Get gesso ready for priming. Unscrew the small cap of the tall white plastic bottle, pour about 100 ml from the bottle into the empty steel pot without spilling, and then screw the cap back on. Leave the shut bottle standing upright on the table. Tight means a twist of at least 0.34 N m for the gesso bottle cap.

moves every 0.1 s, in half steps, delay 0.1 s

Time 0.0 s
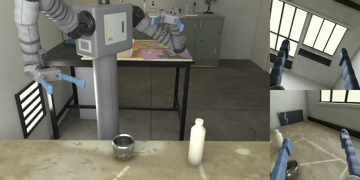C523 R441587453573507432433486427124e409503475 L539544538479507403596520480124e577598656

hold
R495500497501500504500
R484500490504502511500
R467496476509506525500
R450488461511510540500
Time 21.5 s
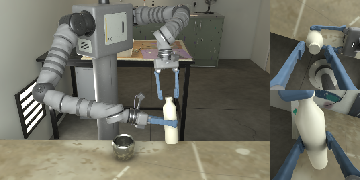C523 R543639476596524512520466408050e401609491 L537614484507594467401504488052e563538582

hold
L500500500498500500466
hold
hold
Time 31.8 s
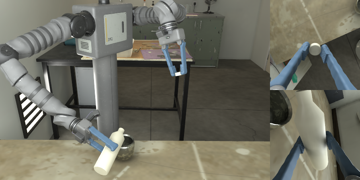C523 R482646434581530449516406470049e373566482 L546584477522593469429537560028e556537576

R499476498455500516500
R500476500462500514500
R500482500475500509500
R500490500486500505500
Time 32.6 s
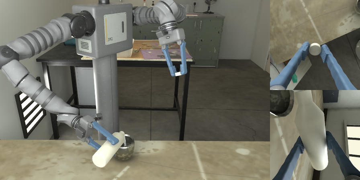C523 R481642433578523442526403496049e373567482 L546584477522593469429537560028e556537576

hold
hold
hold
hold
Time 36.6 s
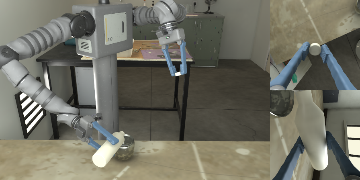C523 R481642433578523442526403496049e373567482 L546584477522593469429537560028e556537576

hold
R500502500509500496500
R500506500520500492500
R500512500532500487500
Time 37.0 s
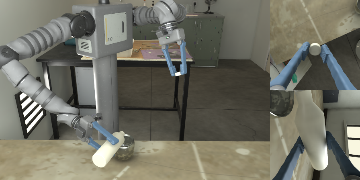C523 R481642433578524442525403494049e373567482 L546584477522593469429537560028e556537576

R500514502541500485500
R501516504547500484500
R501514506549500483500
R503512507545500484500
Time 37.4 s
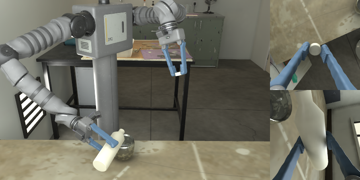C523 R482644434580529448517405473049e373565481 L546584477522593469429537560028e556537576

R503510507536500486500
R503506505525500491500
hold
R500500502
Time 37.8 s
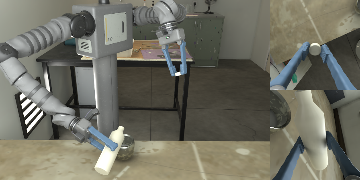C523 R482646435583533454510411455049e373564481 L546584477522593469429537560028e556537576

hold
hold
hold
R500500500
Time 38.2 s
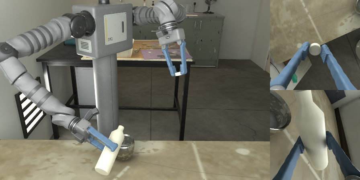C523 R482646435583533455510412454049e373564481 L546584477522593469429537560028e556537576

hold
hold
hold
hold
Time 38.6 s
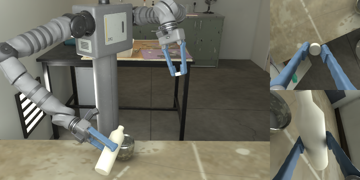C523 R482646435583533455510412454049e373564481 L546584477522593469429537560028e556537576

hold
hold
hold
hold
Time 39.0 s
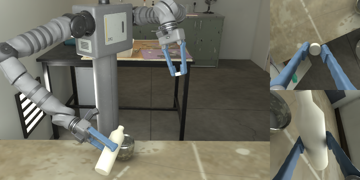C523 R482646435583533455510412454049e373564481 L546584477522593469429537560028e556537576

hold
hold
hold
hold
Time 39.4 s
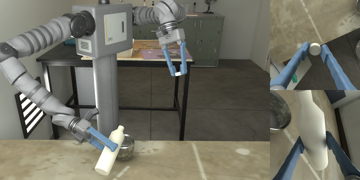C523 R482646435583533455510412454049e373564481 L546584477522593469429537560028e556537576

hold
hold
hold
hold
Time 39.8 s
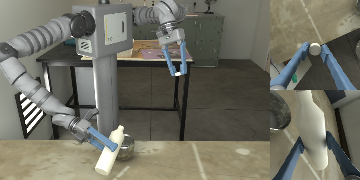C523 R482646435583533455510412454049e373564481 L546584477522593469429537560028e556537576

hold
hold
R507488504500502498500
R516476510503502495500
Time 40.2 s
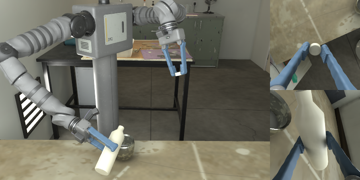C523 R482646435583533455510412454049e373564481 L546584477522593469429537560028e556537576

R532452520509504490500
R546432529514504483500
R564410542520508478500
R576396551523508473500
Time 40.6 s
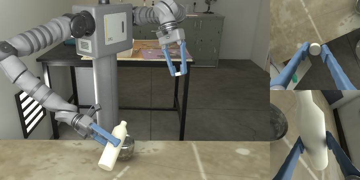C523 R487639438583531454504414449049e373561480 L546584477522593469429537560028e556537576

R587394558526510467500
R594398561529510466500
R600416565531510464500 L497504503500500502500
R601434567532512462500e536590502 L494508507499498504500
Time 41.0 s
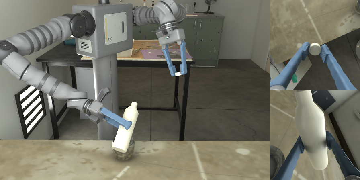C523 R500623446585523453487423438049e374565480 L546584477522593469429537560028e556537576

R603460569532512462500 L488516516498492508500
R605486570532512462500 L482524523497488512500
R605516568532512462500 L476534531496484516500
R603540568532512462500 L475538537495482519500
